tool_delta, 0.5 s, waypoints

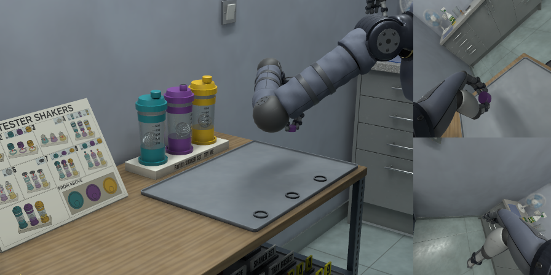R 568 289 2206, 0 100 0, -22 0 98, 96, tips 15 -12 123, 21 106 124, 4 106 125, -13 107 122, -28 104 102. L 267 614 1976, -1 100 -1, -68 -1 -74, 22, tips 14 -28 124, 25 -64 126, 7 -66 125, -10 -42 56, -22 -42 51. Base. Camera 738, 0 31 95, 100 0 0

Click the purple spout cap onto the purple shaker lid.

R501500500 L390537427500500475485t505468487i496518493m499517493r500500500l500500500 B500500500
